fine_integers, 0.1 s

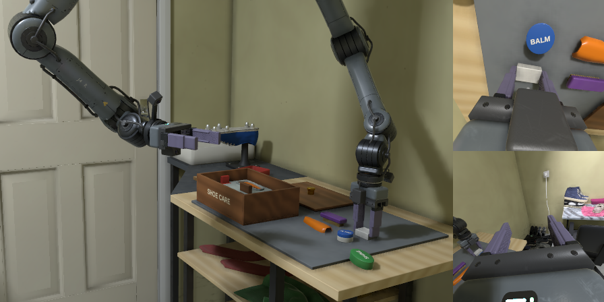R 211 -130 302, 91 42 0, 42 -91 0, 76. L 252 348 31, 0 0 -100, -100 0 0, 49. Base. Camera 1313 -727 528, -84 50 -20, 51 86 2
21112,-12998,30174,-19827,-4407,-19781,7586,25186,34769,3073,22166,-22226,67,4872,0,0,0

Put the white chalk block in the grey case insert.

21122,-12970,30176,-19827,-4407,-19781,7586,24768,34477,3673,22360,-22032,68,3563,-1,-1,0
